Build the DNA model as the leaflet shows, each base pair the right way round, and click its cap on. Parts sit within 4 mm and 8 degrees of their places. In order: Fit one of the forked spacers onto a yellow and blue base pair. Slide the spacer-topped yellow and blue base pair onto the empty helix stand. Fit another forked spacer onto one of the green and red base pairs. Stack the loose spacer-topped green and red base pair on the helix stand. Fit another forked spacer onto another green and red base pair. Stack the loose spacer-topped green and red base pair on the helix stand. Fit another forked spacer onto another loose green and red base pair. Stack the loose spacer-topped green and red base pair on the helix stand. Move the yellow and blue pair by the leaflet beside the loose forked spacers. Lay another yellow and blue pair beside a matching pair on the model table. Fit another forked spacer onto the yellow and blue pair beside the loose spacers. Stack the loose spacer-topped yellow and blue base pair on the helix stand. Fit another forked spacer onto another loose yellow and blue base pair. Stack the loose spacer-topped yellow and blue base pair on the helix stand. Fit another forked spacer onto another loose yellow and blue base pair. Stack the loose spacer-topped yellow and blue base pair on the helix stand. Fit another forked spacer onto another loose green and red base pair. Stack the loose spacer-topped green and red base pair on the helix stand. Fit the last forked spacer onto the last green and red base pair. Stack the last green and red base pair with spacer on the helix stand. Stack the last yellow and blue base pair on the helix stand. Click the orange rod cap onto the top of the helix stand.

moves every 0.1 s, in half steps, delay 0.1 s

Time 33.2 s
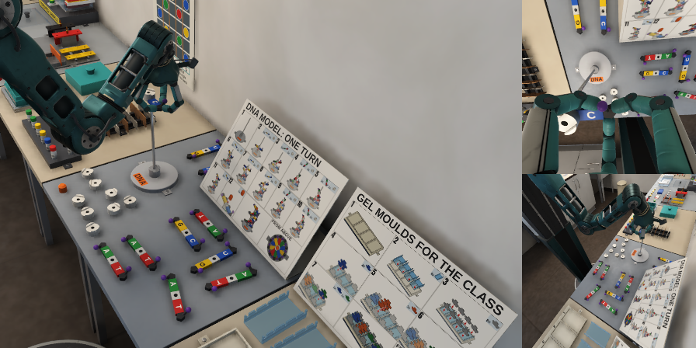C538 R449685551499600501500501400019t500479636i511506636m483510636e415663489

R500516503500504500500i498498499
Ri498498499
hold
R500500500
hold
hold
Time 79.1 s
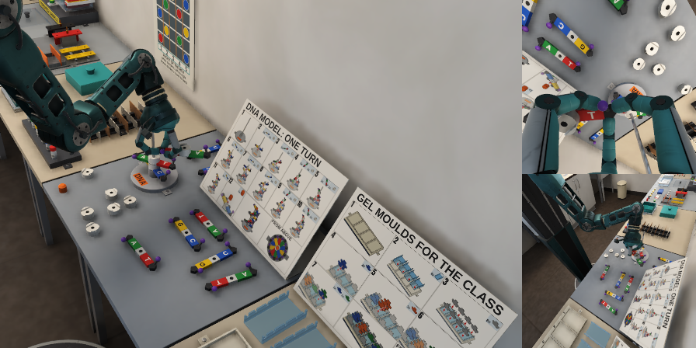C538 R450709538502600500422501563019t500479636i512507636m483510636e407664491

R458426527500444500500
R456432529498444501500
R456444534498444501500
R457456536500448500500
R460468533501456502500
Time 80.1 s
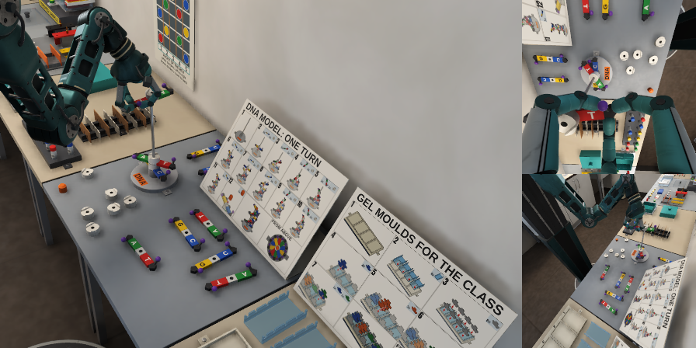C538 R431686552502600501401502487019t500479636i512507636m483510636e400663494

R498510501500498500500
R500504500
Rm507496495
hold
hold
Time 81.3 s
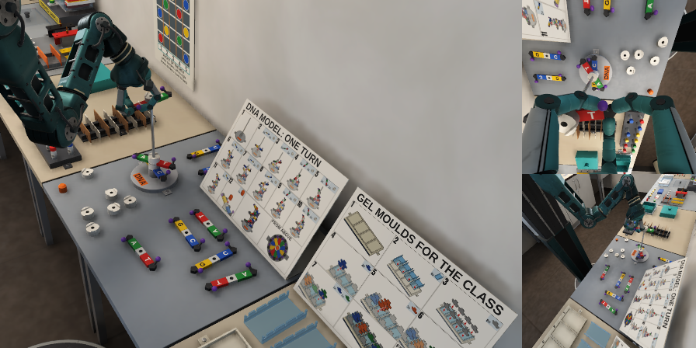C538 R431689552501600501401501484019t500479636i512507636m483510636e400664493

R501508502500500500500
R500506500
R499506498
hold
hold
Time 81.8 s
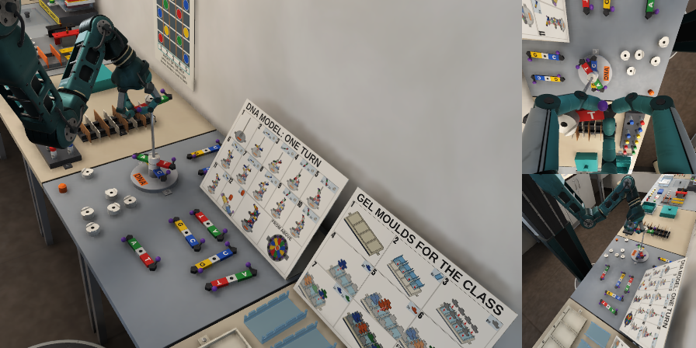C538 R431691552501600500401501484019t500479636i512507636m483510636e400664493

hold
R500506500
R500512500
R500516500
R500518500
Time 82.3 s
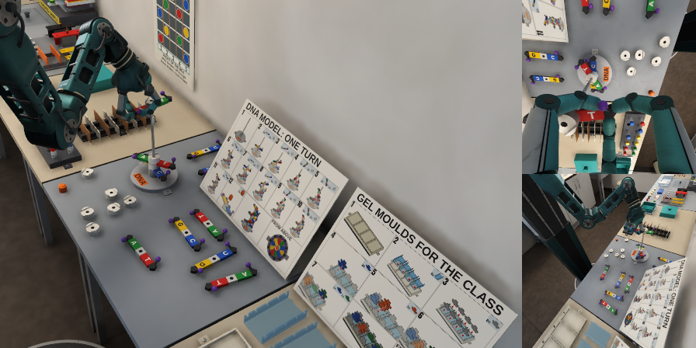C538 R431693552501600500401501484019t500479636i512507636m483510636e399664492

R498522501500504500500
R497528503500508500500
R495544507500516500500
R492560509500524500500
R491568511502530499500
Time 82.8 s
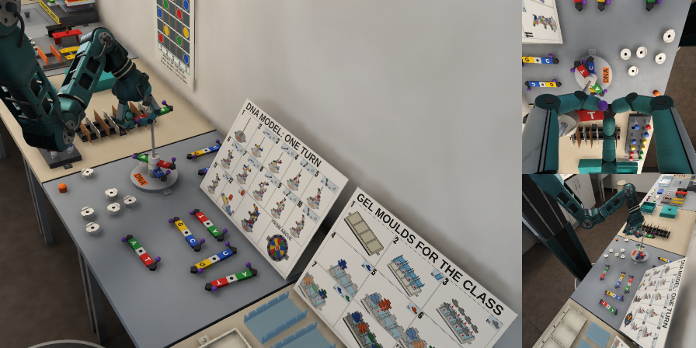C538 R430702553500600500400500492019t500479636i512507636m483510636e399665491

R489570512502532499500
R490574513500532500500
R490574513500532500500
R493572514500530500500
R493568514502530499500
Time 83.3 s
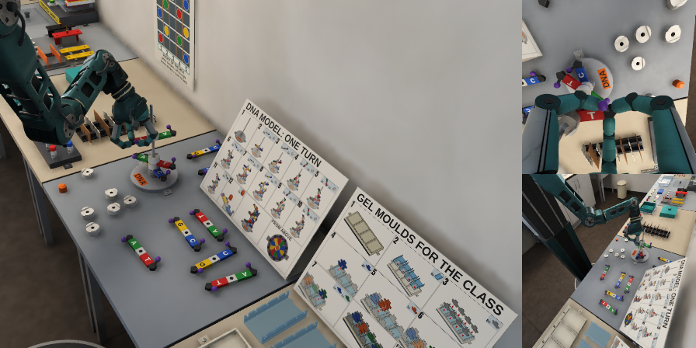C538 R427720556501600499402501521019t500479636i512507636m483510636e398663495

R495558512501524502500
R496544508501518502500
R499528506500510503500
R500516503498504504500t500503498i497498498m506498496
R500508500t500501499i499499499m502499499
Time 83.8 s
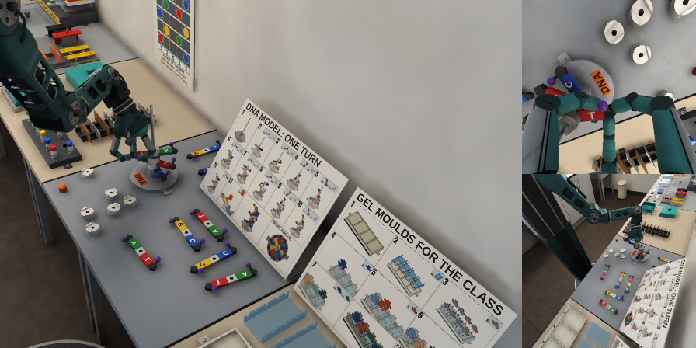C538 R426733559499600499407499536019t500479636i512507636m483510636e399660502

Rt500499500i501500500m499500500
Rt500499500i501501500m499501500
Rt500498500i502501500m498501500
Rt500497500i503501500m498501500
Rt500494501i507504500m495503500
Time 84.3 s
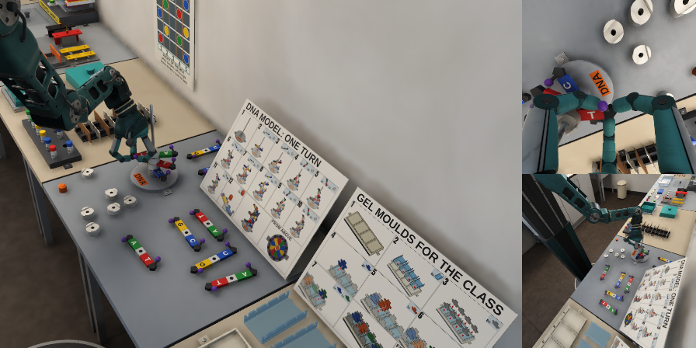C538 R426733559498600499407499536023t500477636i513508636m482511636e400659503

Rt500491500i512507500m492505500
Rt500494500m494503500
Rt500498500m496502501
Ri503502501
hold
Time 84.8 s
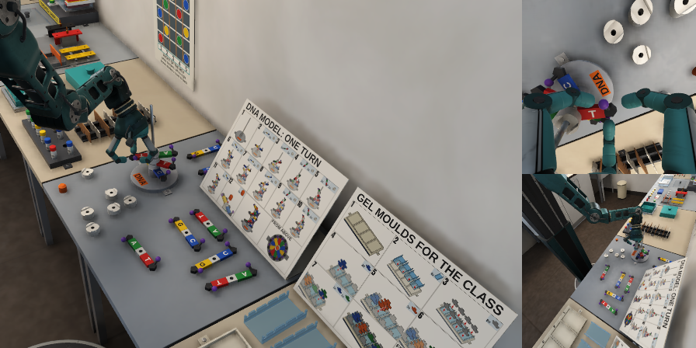C538 R426733559498600499407499536043t500469637i525515636m474515636e400659503

hold
R500490500
R500478500
R500468500
R497466497
R486474493
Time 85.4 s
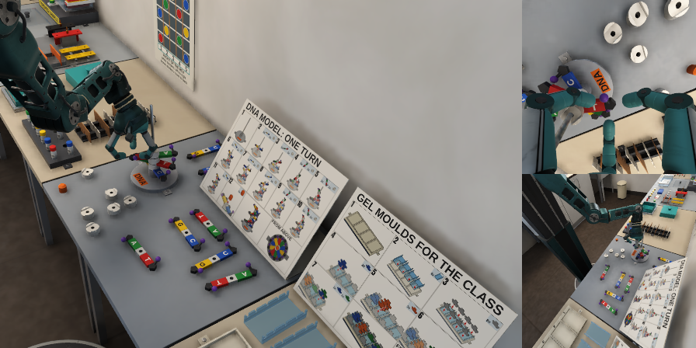C538 R426728559498600499407499536044t500470637i526515637m474515637e399660502

R473484489
R467484489
R470478489
R481474493
R492476496
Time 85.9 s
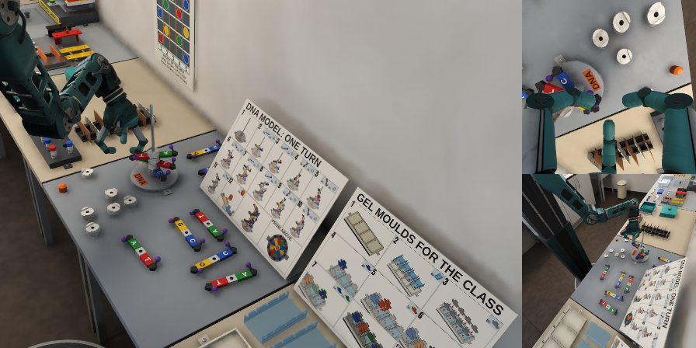C538 R420723556499600499407499536044t500470637i526515637m474515637e397662498

R499486498
hold
hold
hold
Rt500512503i496498503m504498503
Rt500528510i495497516m503498516
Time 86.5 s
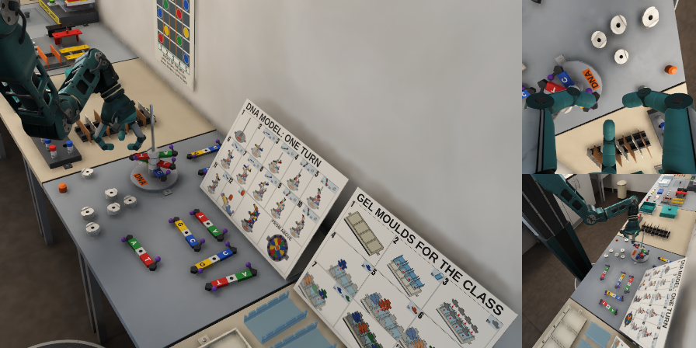C538 R419720556498600499407499536044t500470637i526515637m474515637e396662497

Rt500545507i492495522m506496523
Rt500552494i493496519m509495519
Ri492496508
Rt500519490
Rt500503499i495497500
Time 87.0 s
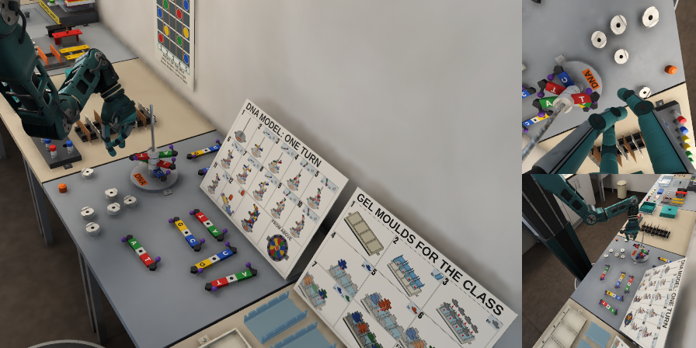C538 R419720556498600499407499536033t500528640i520511662m480512662e396662497

Rt500503498
R502498499i499499500
R508496494500504500500
R516494484498510501500
R532492470498520504500
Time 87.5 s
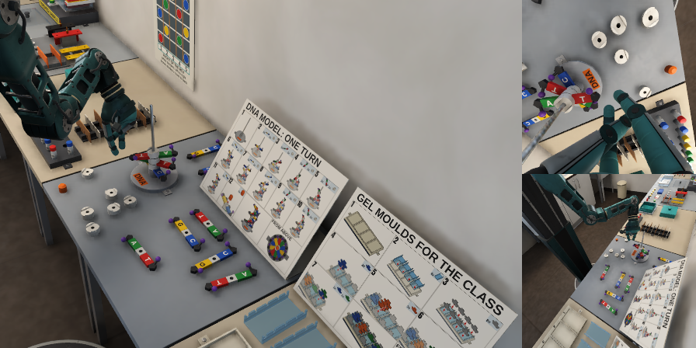C538 R420720555498600499407499537031t500535635i515509661m484509662e396662497

R550492460498530504500
R568502459497542505500
R578514466495552507500
R581526479494560508500
R576530494495562507500
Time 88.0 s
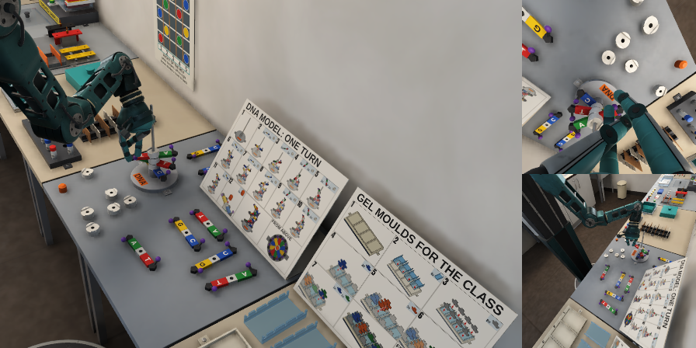C538 R433720547493600498423496563031t500535635i515509661m484509662e403662496

R564524504498564507500
R552516509498564507500
R540508511499564508500
R534500513501564507500
R530494514502564506500
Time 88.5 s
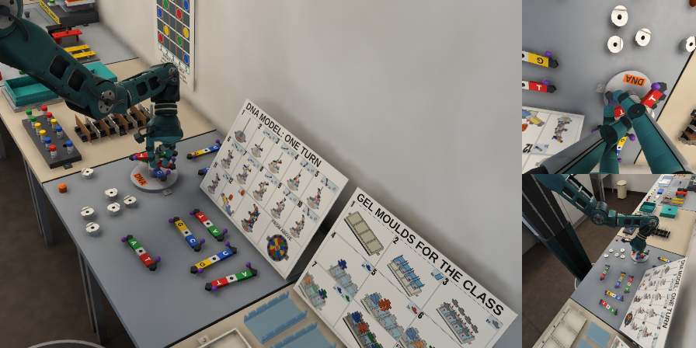C538 R448725547485599501470494595031t500535635i515509661m484509662e420651508

R528488515502566506500
R527484517502564506500
R527480517504564507500
R528478518505564506500
R528478521507566505500
